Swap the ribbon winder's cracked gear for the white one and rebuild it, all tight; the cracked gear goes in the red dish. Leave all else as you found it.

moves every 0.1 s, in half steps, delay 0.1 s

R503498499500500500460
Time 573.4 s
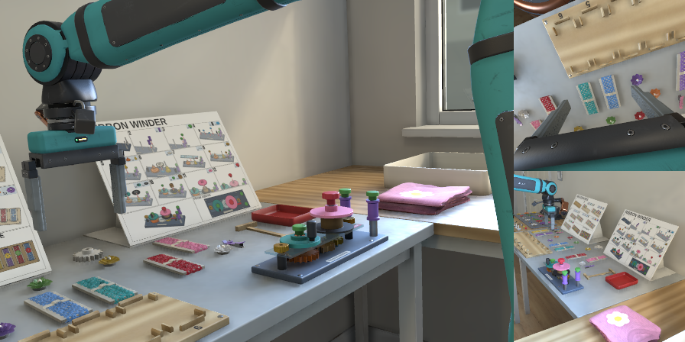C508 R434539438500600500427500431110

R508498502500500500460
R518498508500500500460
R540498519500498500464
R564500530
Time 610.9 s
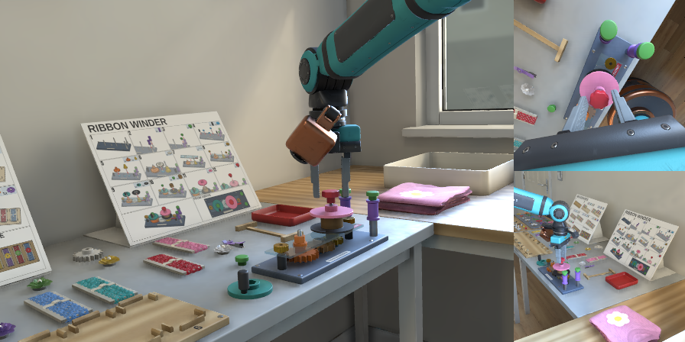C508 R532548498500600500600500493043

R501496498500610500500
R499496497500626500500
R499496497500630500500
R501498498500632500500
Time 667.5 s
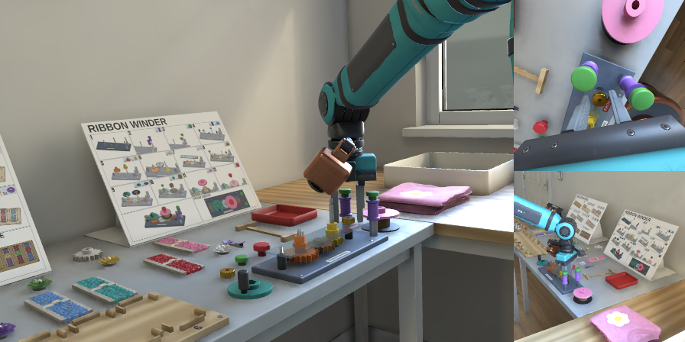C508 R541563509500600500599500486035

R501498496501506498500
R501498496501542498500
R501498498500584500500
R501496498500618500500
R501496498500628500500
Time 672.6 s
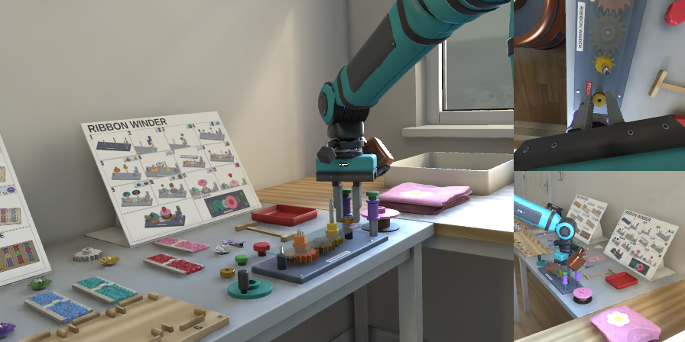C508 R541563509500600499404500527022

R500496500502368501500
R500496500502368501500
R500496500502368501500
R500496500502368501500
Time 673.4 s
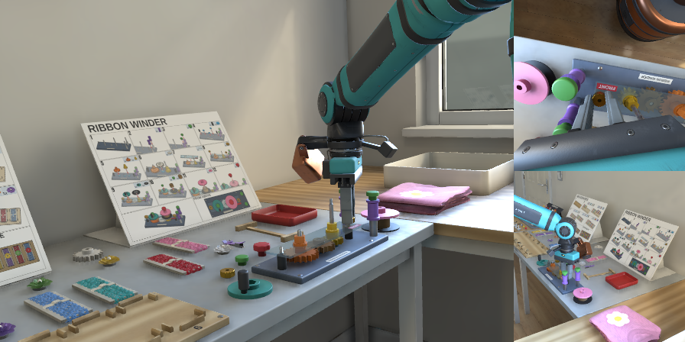C508 R541563509501600500489500401022

R499496497500368500500
R499496497500368500500
R499496497500368500500
R499496497500368500500
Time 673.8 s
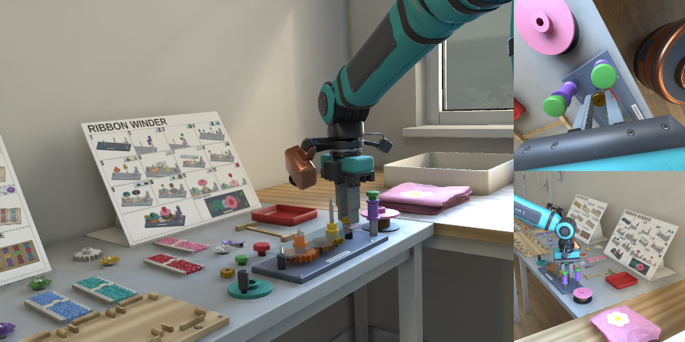C508 R541563509500600500557500418022

R501496498500386500500
R501496498500414500500
R501496498500448500500
R501496498500476500513
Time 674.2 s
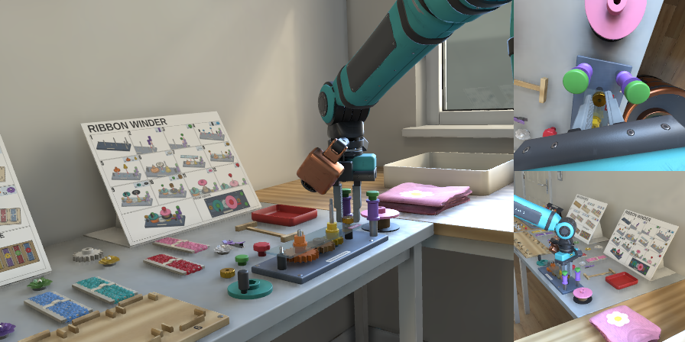C508 R541563509500600500598500479022

R499496497500492500500
hold
hold
R501498498
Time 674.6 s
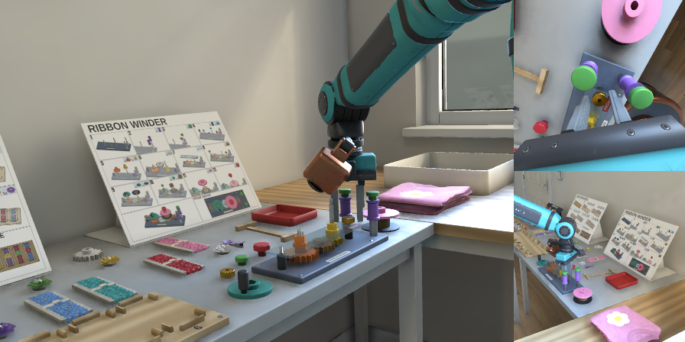C508 R541563509500600500599500486035

R501498498500528500500
R501498496500572500500
R501498496500610500500
R501498498500628500500
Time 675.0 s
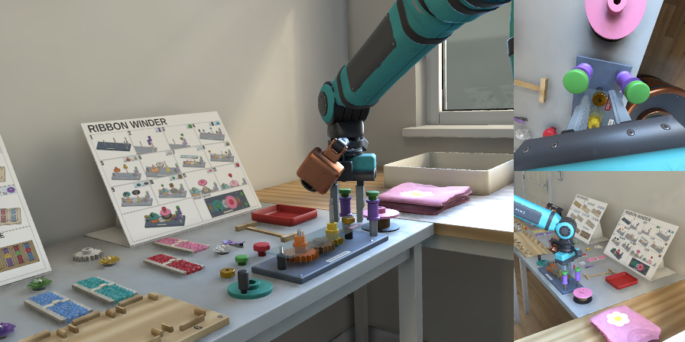C508 R541563509500600500588500452035

R501498498500632500500
R499498497500632500500
R499496497502632501500
R499496497502630501500
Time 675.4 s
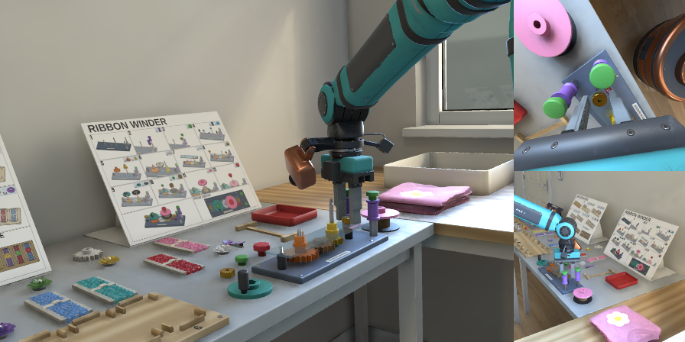C508 R541563509500600500526499403035

R501496498502630501500
R501498496500632500500
R501498498500632500500
R501498498500632500500
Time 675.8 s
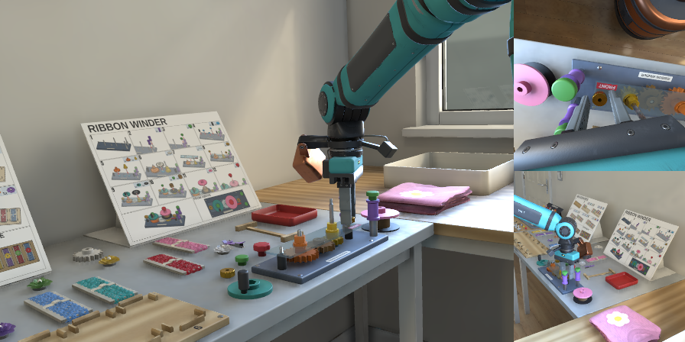C508 R541563509500600500456500410035

R499496497502630501500
R499496497501632498500
R499496497501632498500
R501498498500632500500
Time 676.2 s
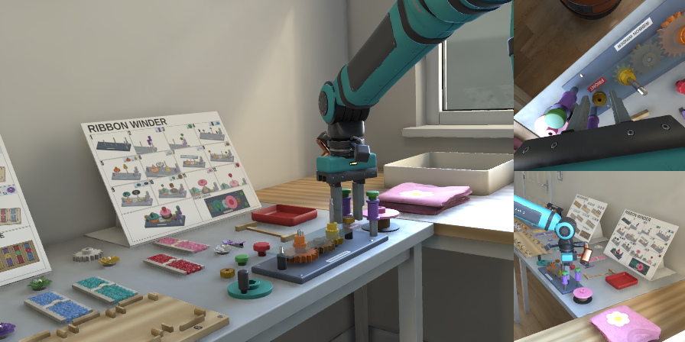C508 R541563509500600500402500480035

R501498498500630500500
R501498496500630500500
R499498497501632498500
R499498497501632498500
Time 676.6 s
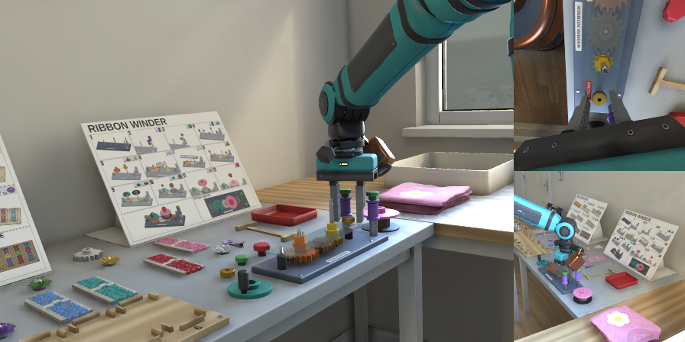C508 R541563509500600500418500557035

R499496497500632500500
R501496498500630500500
R501496498500630500500
R501498498500632500500
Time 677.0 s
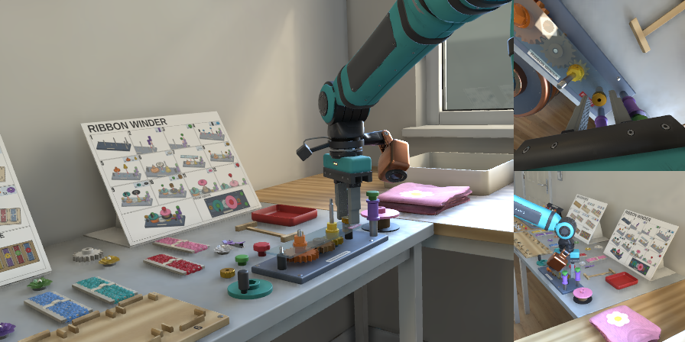C508 R541563509500600500485500599035

R501498498500632500500
R501498498500632500500
R501496498500622500500
R499498497500598500500
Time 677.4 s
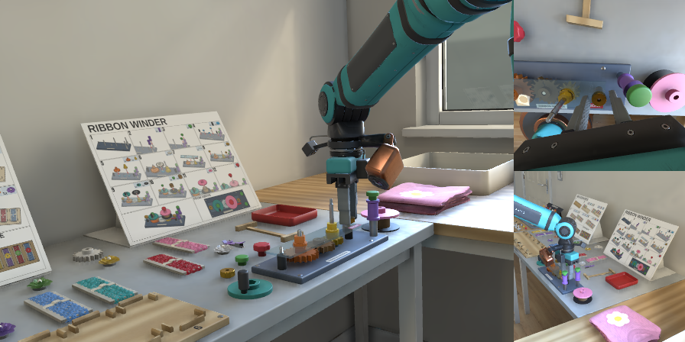C508 R541563509500600500561500579035

R499498497500566500500
R501498498500534500500
R501496498500514500465
hold
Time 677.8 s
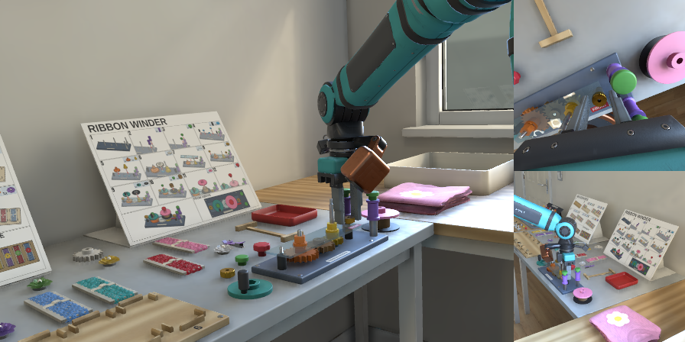C508 R541563509500600500582500557035

hold
hold
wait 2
R501498498500454500500
R501498498500408500500
